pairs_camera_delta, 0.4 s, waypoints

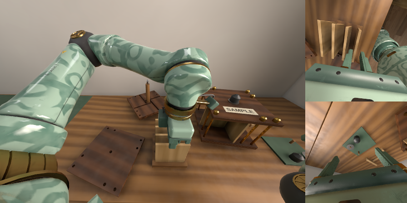R 583 147 325, 21 59 78, -81 -35 48, 110. L 59 119 312, -1 80 60, -2 60 -80, 22. Base. Head 36 37. Camera 1216, 0 -80 -60

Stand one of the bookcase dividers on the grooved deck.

R: position x=+0 y=+0 z=+0 | L: position x=+3 y=+76 z=+62 rotation rx=-0.1 ry=-0.4 rz=-0.9 | base forward=+0 left=+0 turn_left=+0.0
